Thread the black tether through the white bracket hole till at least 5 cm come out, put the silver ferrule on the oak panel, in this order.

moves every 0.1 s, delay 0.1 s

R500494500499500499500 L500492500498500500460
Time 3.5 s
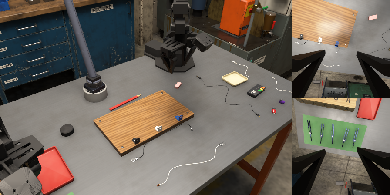C539 R436618318499600501570500572066 L530617440500600501570499572066

L501497498498511501460
L503506495499529502460
L505514492499545504466
L507521489500553504500
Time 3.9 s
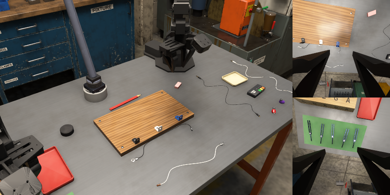C539 R436618318499600501570500572066 L530618439499600501585501553038

L508524488500556504500
L508524488500557504500
L508523489500557505500
L508523490499557505500
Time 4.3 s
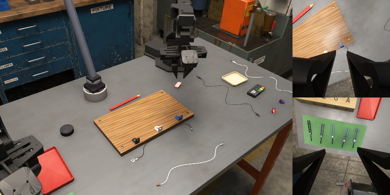C539 R436618318499600501570500572066 L532626435495600504600505492022

L508523490498557506500
L507524490498557506500
L508524491498557506500
L508524491497557506500
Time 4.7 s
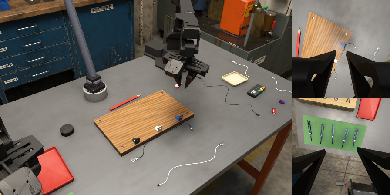C539 R436618318499600501570500572066 L534634433493599507574510434022

L508524491496557507500
L509524492496556508500
L509525492496556508500
L510526493496556508500
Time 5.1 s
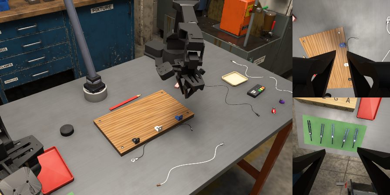C539 R436618318499600501570500572066 L537641430490599509519511402022

L509526493495556509500
L509526494494556509500
L509527494494553509500
L507530495494548508500
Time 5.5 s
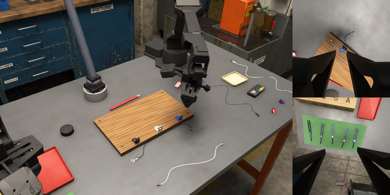C539 R436618318499600501570500572066 L539650428487598511457505410022

L505529496495536507500
L503526498
L502519499
hold
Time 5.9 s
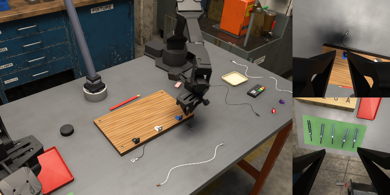C539 R436618318499600501570500572066 L540659428485598512431498428022

hold
hold
hold
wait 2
L501508499499503502494
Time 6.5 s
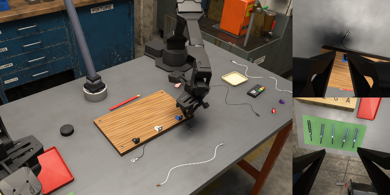C539 R436618318499600501570500572066 L541660428485598512431498428022

L501517498499506503500
L503525498499507504500
L503526499500506504500
L503521499500504503500
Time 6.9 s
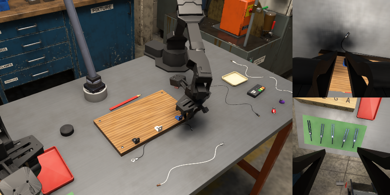C539 R436618318499600501570500572066 L541666427482598513426496433016

L502516499
hold
L501504499
hold
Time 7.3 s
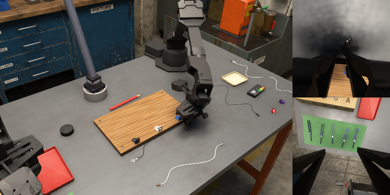C539 R436618318499600501570500572066 L541670427481597514425495434017

hold
L501503499499500500483
hold
hold
hold
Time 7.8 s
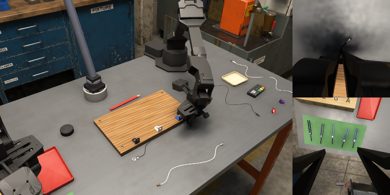C539 R436618318499600501570500572066 L542670428481597515426496433001

L497490495497497501500
L497468492496491501500
L496449490495482502500
L495433488496474502500
